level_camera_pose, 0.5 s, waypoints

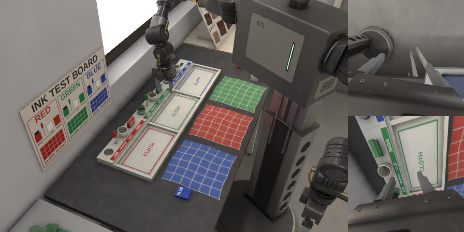R -46 950 1322, 0 100 0, 91 0 -42, 58. L 394 853 531, 0 100 0, -58 0 -81, 110. Base. Camera 1075, 0 65 76, 100 0 0
R489737580500600500591500458058 L599713383500600500442500419110 B500500500

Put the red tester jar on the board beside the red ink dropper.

R520739618500600500591500458058
